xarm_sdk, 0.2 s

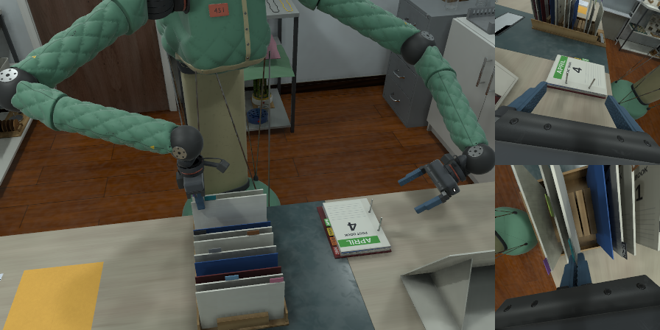R 695 -312 184, 2 8 -100, 97 -26 0, 3. L 857 282 128, -23 -81 -54, -96 27 0, 110. Base. Camera 1575 -504 1012, -74 28 -62, 38 92 -3
right.set_servo_cartesian([694.7, -312.0, 184.1, 179.9, -4.5, 74.9])
right.set_gripper_position(26)
left.set_servo_cartesian([856.6, 281.6, 127.5, 179.6, -57.2, -105.1])
left.set_gripper_position(850)
base.move(0.0, 0.0, 0.0)

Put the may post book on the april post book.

right.set_servo_cartesian([694.4, -311.7, 237.5, 179.9, -4.6, 74.9])
right.set_gripper_position(2)
left.set_servo_cartesian([856.6, 281.7, 127.4, 179.6, -57.2, -105.2])
